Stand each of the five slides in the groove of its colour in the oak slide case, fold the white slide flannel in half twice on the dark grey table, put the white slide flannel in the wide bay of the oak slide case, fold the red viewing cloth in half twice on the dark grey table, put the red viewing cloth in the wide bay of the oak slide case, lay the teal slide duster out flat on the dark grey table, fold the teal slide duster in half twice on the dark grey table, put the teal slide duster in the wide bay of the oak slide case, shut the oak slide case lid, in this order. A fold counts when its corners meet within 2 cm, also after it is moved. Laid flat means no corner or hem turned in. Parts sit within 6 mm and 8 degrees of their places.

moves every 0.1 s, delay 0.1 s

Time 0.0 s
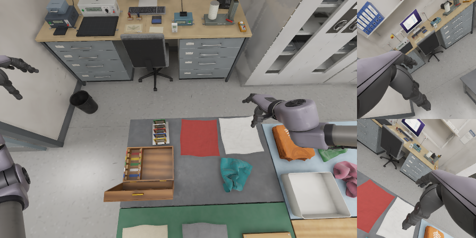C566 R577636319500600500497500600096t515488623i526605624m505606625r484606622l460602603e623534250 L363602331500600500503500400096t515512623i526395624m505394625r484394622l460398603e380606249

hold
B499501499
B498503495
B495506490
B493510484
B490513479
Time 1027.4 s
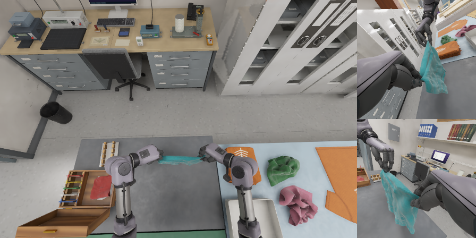C566 R533681282451587494446475581000t514535626i521549625m505549627r488543556l472540551e568649186 L480682281530595510418531453000t515462625i521450626m505452626r488457556l472460551e460651189

R503500484 L502501484 B515501501
R502500486 L502500485 B515502501
R502500486 L501500486 B514502500
R502499488 L501500488 B513502500
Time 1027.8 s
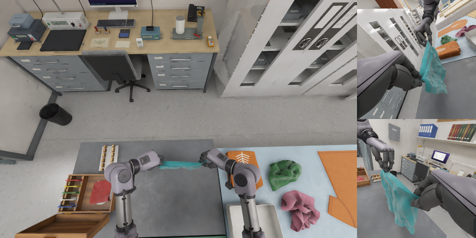C566 R530682273451587494446475581000t514535626i521549625m505549627r488543556l472540551e567648177 L477683271530595509417531453000t515462625i521450626m505452626r488457556l472460551e458650180

R503500488 L503500488 B512501500
R502500489 L502500489 B511501501
R501500490 L501500490 B510501501
R501500491 L501500491 B509501500
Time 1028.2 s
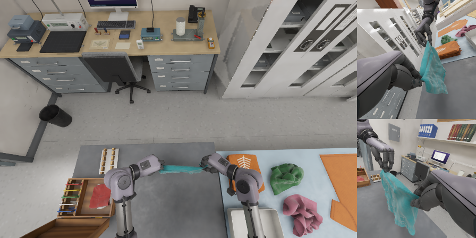C565 R529681268451587495447475581000t514535626i521549625m505549627r488543556l472540551e568644171 L477681266530595509417531453000t515462625i521450626m505452626r488457556l472460551e459646175

R501500493 L501500493 B507501500
R502500494 L501500494 B506501500
R501500495 L500500495 B505501500
R500499498 L500500498 B503500500
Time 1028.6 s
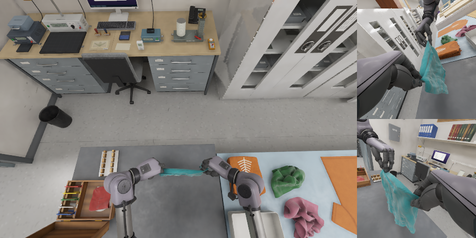C566 R528682264451587495447475581000t514535626i521549625m505549627r488543556l472540551e567642168 L476682263530595509417531454000t515462625i521450626m505452626r488457556l472460551e458646172

L500500498 B502500500
R501500498
hold
hold
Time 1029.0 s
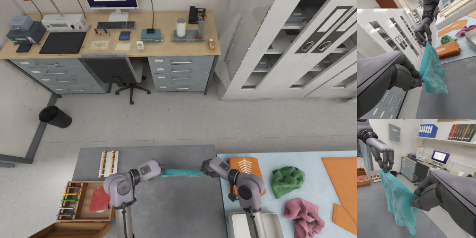C566 R530682263451587494446475581000t514535626i521549625m505549627r488543556l472540551e570643167 L478683261530595509417531453000t515462625i521450626m505452626r488457556l472460551e461646171

hold
hold
R500500500
hold
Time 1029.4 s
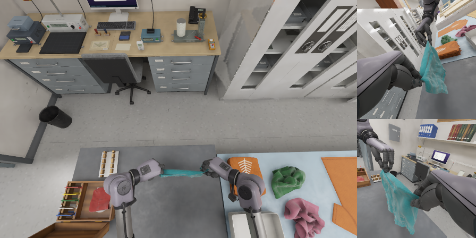C566 R530682263451587494446475581000t514535626i521549625m505549627r488543556l472540551e570643167 L478683261530595509417531453000t515462625i521450626m505452626r488457556l472460551e461646171

hold
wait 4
R497504495 L497502495
R494508490 L495504490
R492511486500499499500 L493505487
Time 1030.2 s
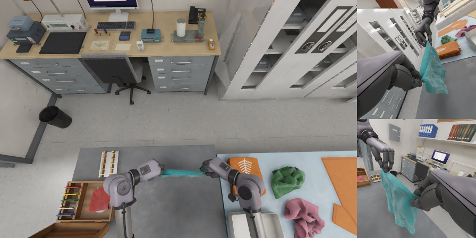C566 R530683262451587494446475581000t514535626i521549625m505549627r488543556l472540551e569643166 L477683261530595509417531453000t515462625i521450626m505452626r488457556l472460551e460646170

R493511487 L493505488500499501500
R493511486 L493506487
R493512485 L494507485
R493513485500499499500 L493507485
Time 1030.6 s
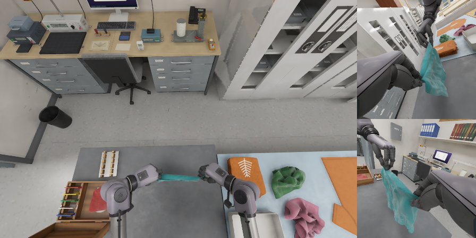C566 R526688256452587494446475580000t514535626i521549625m505549627r488543556l472540551e561641161 L474686255529595509417530452000t515462625i521450626m505452626r488457556l472460551e455644163

R493514484 L493508484
R494514482500499499500 L494508483501499501500
R495515480500499499500 L496509481
R495515479 L496510479
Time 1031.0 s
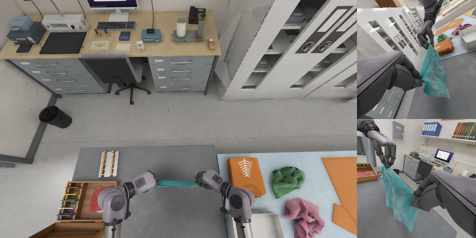C566 R524694249453588494444476580000t514535626i521549625m505549627r488543556l472540551e556638157 L472689248529595510418530452000t515462625i521450626m505452626r488457556l472460551e448640156

R494516477501499499500 L495511478
R494516478 L495511479
R496516482500499499500 L497512483500500501500
R497517490500499499500 L498514491500499501500
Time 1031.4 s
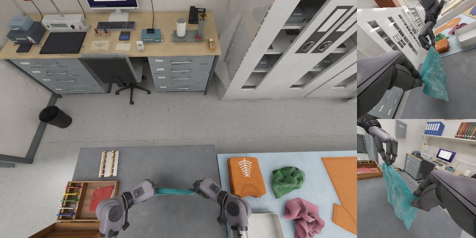C566 R521701240454589494443476579000t514535626i521549625m505549627r488543556l472540551e552633151 L470694239528595510418530452000t515462625i521450626m505452626r488457556l472460551e443634148

R498518497500499499500 L498516498
R497519505500499499500 L497518506
R498520510500499498500 L498520512500500501500
R499518513 L498520516
